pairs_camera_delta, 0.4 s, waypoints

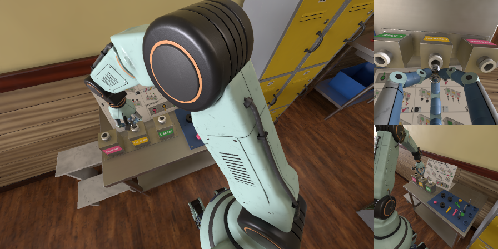R -250 -15 637, -5 43 90, -99 -11 -1, 15, tips 0 -17 144, 12 7 144, -13 7 144. Base. Head -21 57. Camera 703, 0 -55 -84

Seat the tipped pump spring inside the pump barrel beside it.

position x=-1 y=+4 z=+7 grip=-14 thumb thumb_x=+0 thumb_y=+13 thumb_z=-6 index index_x=-18 index_y=-9 index_z=-11 middle middle_x=+18 middle_y=-9 middle_z=-11
